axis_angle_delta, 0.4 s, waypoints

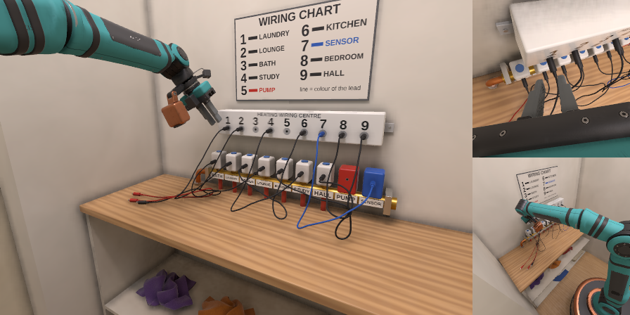R 841 -24 277, 38 -42 -82, -23 -90 36, 22. Camera 80 -456 366, 88 41 -25, 42 -91 -2

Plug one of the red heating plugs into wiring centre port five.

position: -6.6 5.7 -0.5; rotation: 0.10 0.02 -1.00 49.1
